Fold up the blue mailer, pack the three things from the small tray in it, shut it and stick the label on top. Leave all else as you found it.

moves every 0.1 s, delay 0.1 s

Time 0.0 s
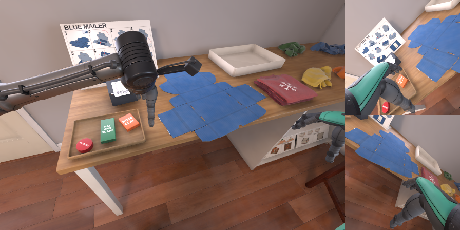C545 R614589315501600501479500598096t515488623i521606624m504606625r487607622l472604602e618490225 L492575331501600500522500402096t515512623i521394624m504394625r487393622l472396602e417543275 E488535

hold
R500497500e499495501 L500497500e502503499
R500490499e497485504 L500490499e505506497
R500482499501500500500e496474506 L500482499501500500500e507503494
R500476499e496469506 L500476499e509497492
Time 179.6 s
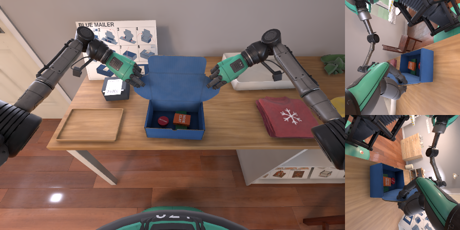C552 R549599364461584538425495434003t515537622i524548625m507561623r490540562l479539556e595568285 L471600367540585535429505570002t513460622i520448625m506438623r490460560l479460554e421564289 E500549

Rt503520493i496486494m499492498r500500497l500500498
Rt507522492i501486494m500497500l500500498
R500499500501500500500r500501497l500501498 Lt505480492i499516493r499499499l500499499
Rt507522491i497489494l500501498
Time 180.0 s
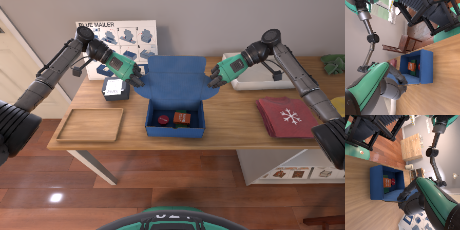C552 R549599364461584538425495434000t512536623i522546624m506557623r490540559l479540553e595568285 L471600367540585535429505570002t513460623i521449625m506439623r491459558l479460553e421564289 E500549

R499500499503503499500 L501500498504498500500
R499500497507508499500 L502500496508496500500m500506498r500499499l500499499
R497500494507513500500t506522491i495491496m499496498r500501499l500501499 L502500494507491500500
R496499492504517500500 L504499491504485500500e477511478
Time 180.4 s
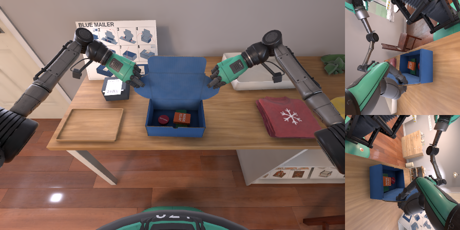C552 R548600363465582546420500439000t513536623i525544623m507557623r490541557l478541552e599572278 L472600366539582542426500568001t514460623i522449625m506439623r490458557l478458552e416568284 E500549

R494500491501521500500 L506500490501479500500
R493500491500524500500t507522491r499502499 L508501490500476500500
R491501491500527500500 L510502490501473500500
R489500491501530501500 L512501490501471500500
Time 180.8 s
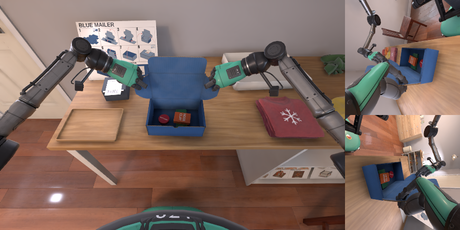C552 R546600360482581555405501468000t514536623i525545624m506557623r490542556l478542551e606577268 L474601363523581553409499541001t514461623i522449625m507440623r490458556l478458551e407572273 E500549

R487500491501531501500i494489495 L514501490501470499500
R485499493500530501500 L515500491501470499500
R484499495500530501500 L515500493500470499500
R483499497500530500500t507522491i495487494m500498499 L516500496500470499500
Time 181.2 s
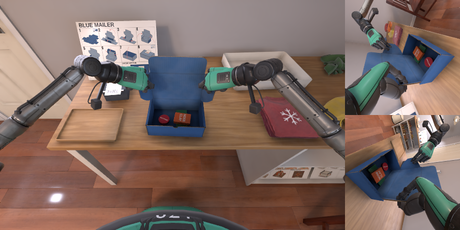C552 R541600357506581558401499512000t514536623i523546624m506556623r490543556l478542551e607580262 L478601359498581559400499498000t514461623i522449625m506441623r490458556l478458551e404575268 E500549

R484499500500528500500 L516500498500472499500
R485499501500525500500 L515499499500475500500
R488499501500516500500 L512500500500484500500t505480492m499502499r500499499
R490499501500507499500 L510501501500493501500
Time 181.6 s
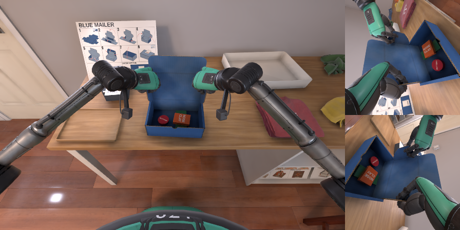C552 R536600357527581552412498548000t515536623i525546624m506555622r490543556l478542551e598586264 L484601358478581554408501461000t514460623i522449625m506443622r490458556l478458551e412581269 E500549

R493500501m500497498 L506501501500498501500
Lt504481493i497515494m500502499
hold
Lt503482492i498517492
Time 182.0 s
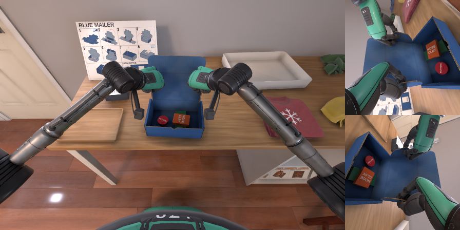C552 R534600357529581551414498551000t515536623i525546624m506553621r490543556l478542551e596587265 L486601358476581554410501457000t514460623i519448626m506444622r490457556l478458551e414582270 E500549

hold
R499501498500498500500 L499501499500502500500
R500504493503494500500 L498505494502507500500t504481492i497514494
R500507487507491500500 L496508488505511499500i496512495
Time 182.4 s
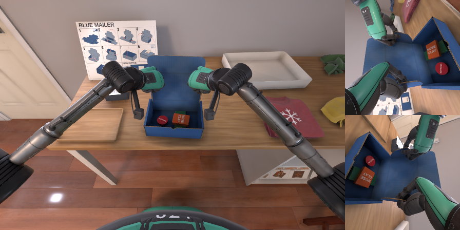C552 R534600356527580553413497549000t516536623i525546624m506553621r490543556l478542551e598587263 L486601358477580555409502459000t515461623i525450625m506445621r490457556l478458551e412581268 E500549

R500510484510491499500 L495510485508512499500
R499511484511492499500 L496512485510511499500i494511496
R499513485511494499500 L498514485511508499500
R500514485512496499500 L499515485512506499500
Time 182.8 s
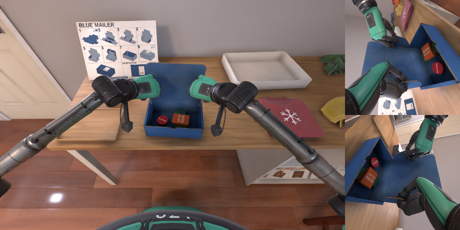C552 R533603351520571567408491538000t516535624i525546624m506552620r490543556l478542551e604588252 L484604353488572568404508475000t516461623i526449626m506445621r490457556l478458551e403581259 E500549

R500515486511497500500 L499517486511504498500i494513494
R500516487510498500500t507523490i493487493 L499518487511503498500
R499517488509498500500 L499518488510503498500
R499518489509499501500 L499518489509502498500i497517493
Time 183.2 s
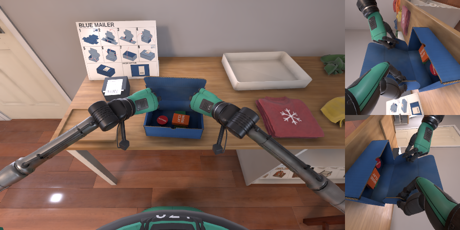C552 R533609345517559579406484532000t516536623i525547625m506553620r490543556l478542551e606590240 L484610348494560580403514482000t514460623i522448626m506445621r490457556l478458551e401584247 E500549

R500518490509499501500t506521492i493483492 L499519491509502498500t505481493i497520492m500502500
R500519491508499500500 L499520491509502498500
R500519493508499500500 L499521492509501498500i494516493
R500519494507499500500 L500520494508501498500t504478491i495514494
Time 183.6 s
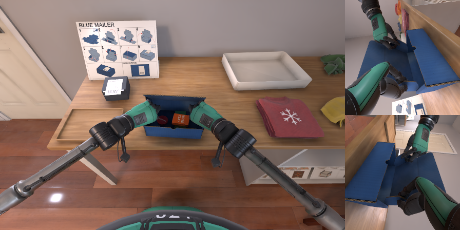C552 R533615341514548587406478527000t517537623i524548625m506553620r490543556l478542551e601594228 L483617344498548588403520486000t514462624i524451625m506447621r490457556l478458551e404589237 E500549

R501513496504500499500 L500513496
Lt506476490i493510495
hold
L501503500i494513494
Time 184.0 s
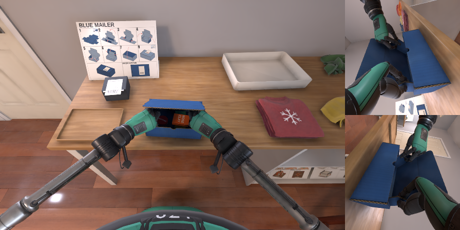C552 R533618340513542590406476525000t516537623i524548625m506553620r490543556l478542551e598596224 L483620343499543590403523488000t514461624i525450626m506447621r490457556l478458551e406591233 E500549

Lt507479492i495517493m500501499
hold
Rt503512496i496491496 Li493515494m500502499
R500502501t500501500i500499500
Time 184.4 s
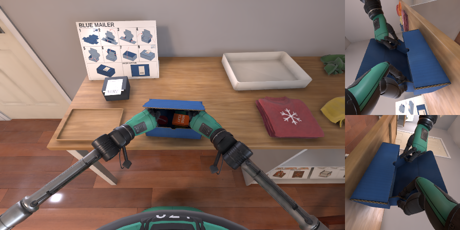C552 R533618340513542590406476525000t516537623i524548625m506553620r490543556l478542551e598596224 L483620343499543590403523488000t514462624i526451625m506447621r490457556l478458551e406591233 E500549

Rt500499500i500501500m500501500 Lt507477490m500501500
Rt500499500i500501500m500502500
Rt501499499i500503500m500503500
Rt501499499i502507502m500504500
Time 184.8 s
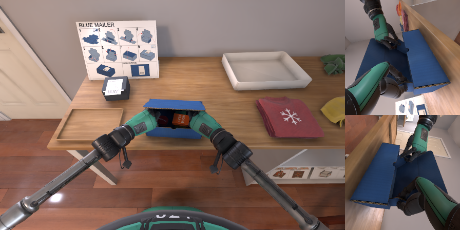C552 R533618340513543590406477525003t515532624i524547624m506554620r490543556l478542551e598596224 L483620343499543590403523488000t514462624i527451625m506447621r490457556l478458551e406591233 E500549

Rt501494500i501515501m500511503r500499502l500499502
Rt501487500i501524501m500518504r500498506l501498506 Lt508477490
R500501501500500500500t501485500i500521500m500517504r500499504
Rt501487499i499514499m500510502r501497504l501499505
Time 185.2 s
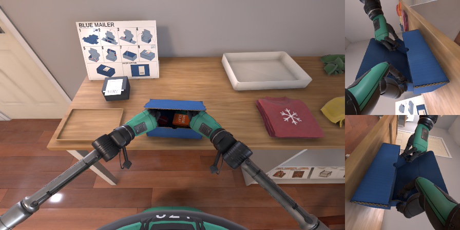C552 R533619340514543589406477525028t515522624i524563626m506568624r490541559l478540554e598596224 L483620343499543590403523488000t514462624i527451625m506447621r490457556l478458551e406591233 E500549

Rm500503501r501498504l501499508
Rt500500501m500499500
Rt499505501i500501500m500498500r500500502l500500506 Lt509478491i492514494m500503498
R501499500t500506501r499501501l500501504
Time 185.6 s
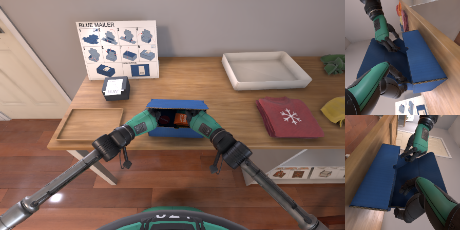C552 R533619340514543589406477525044t515514624i523572625m506573625r491539564l479538562e598596224 L483620343499543590403523488000t514461624i527452625m506445622r490457556l478458551e406591233 E500549

R500499500t500506500r499501501l500500503
Rt500506500r500501501l500500502
R500498496r500500501l501500500
R501495486499499499500t500505499
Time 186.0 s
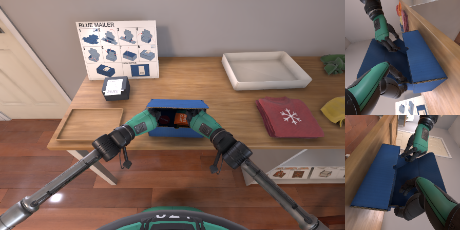C552 R533619340514543589406477525040t515518625i524572625m506572625r490540566l479538565e598596224 L483620343499543590403523488000t514461624i527452625m506446621r490457556l478458551e406591233 E500549

R502494478497499498500t500505499l501500499 Lt510477490
R503494475497499498500l500499498
R512492479493498498500l500499497
R529489488484495497500t500499500l500500498e552458519
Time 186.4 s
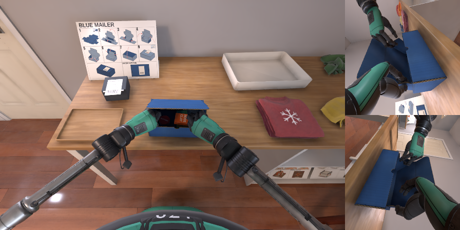C552 R534616331513546588405480524035t515523624i524572625m506572625r490540566l479538563e606590219 L483620343499543590403523488000t515461624i527452625m506445621r490457556l478458551e406591233 E500549

R539488496477492496500l500500498e563437536 Lt511478490i492515493m499504498
R538488500476492496500
R535488502478493496500l500500499
R525492502485496498500l500501499
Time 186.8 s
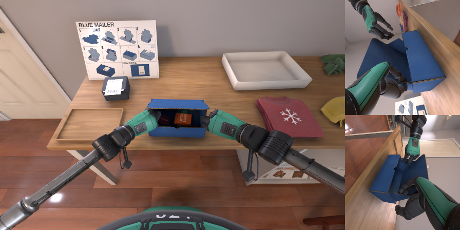C552 R548612327508570571402493518036t515522624i524572625m506572625r490540566l479538561e629561235 L483620343499543590403522488000t514461623i524451625m505445621r490457556l478458551e406591233 E500549

R513496502
hold
Rl500500499
hold
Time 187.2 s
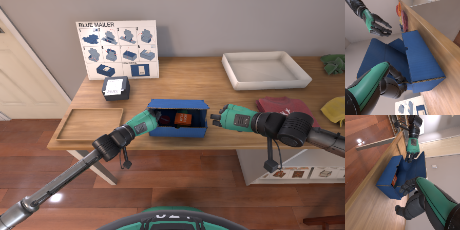C552 R553611327507576564401496517036t515522624i524572625m506572625r490540566l479539560e631555237 L483620343499543590403522488000t514461623i523451625m505445621r490457556l478458551e406591234 E500549

hold
hold
R500500501
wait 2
R497484510493507506500t500497500i500502500m500503500 Lt512479491m500505497
R495469520487514512500t500491500i500508500m500508500
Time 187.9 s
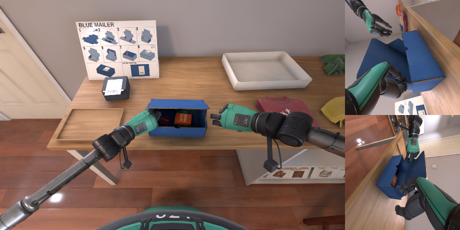C552 R553609329507579561402493521037t515521624i524573625m506572625r490540566l478539560e630556238 L483620343499543590403522488000t514461623i523451625m505445621r490457556l478458551e406591234 E500549

R494463524484517515500t500486500i500513500m500514500
R493464524484518515500t500483500i500517500m500517500
R489465523486519515500t500482500i500517500m500518500
R483467522488520515500t500484501i500515501m500518501e480522529
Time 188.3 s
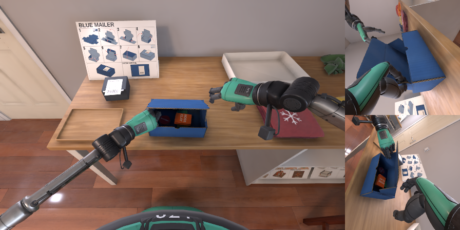C552 R549594338502592540415480549072t515504624i524591625m506591625r490540566l478539560e625565247 L483620343499543590403522488000t514461623i523451625m505445621r490457556l478458551e406591233 E500549

R470471521491521515500t500485499i500513500m500516500
R457475520494522515500t500490498m500510500
R447478519496523515500i500505498
R442481518498523514500t500497499
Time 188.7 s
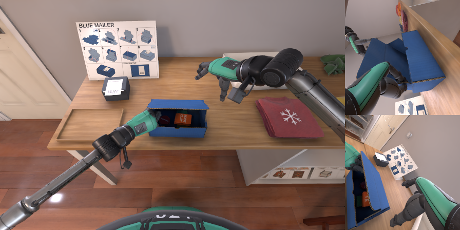C552 R532583347492595530441471576096t515489623i524602626m506606625r490540566l478539560e609578263 L483621343499543590403522488000t514461623i523451625m505445621r490457556l478458551e406591234 E500549

R443488512499522511500t500499500
R448498505500520508500
R457509496501516505500
R467517490501512502500
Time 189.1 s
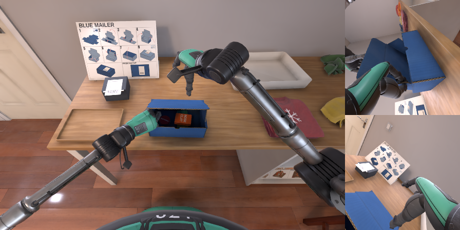C552 R511582350489594532470466589096t515488623i524602626m506606625r490540566l478539560e586587273 L484621343499543590403522488000t514461623i523450625m505445621r490457556l478458551e406591233 E500549

R482514492
hold
R500501500500500500500
hold
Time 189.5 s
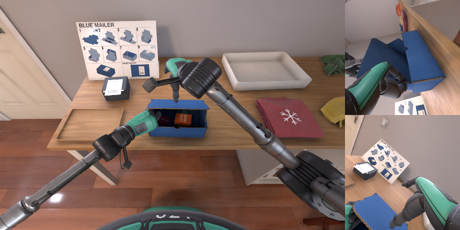C552 R506585348490594533475465590096t515488623i524602626m506606625r490540566l478539560e582589272 L483621343499543590403522488000t514461623i523451625m505445621r490457556l478458551e406591234 E500549

hold
Rr500500501
Ri499504499m499500500r500499514l501499504
Ri498504499r498511539l501501526 Li496516493m500506497
Rm498500500r495545554l497524546
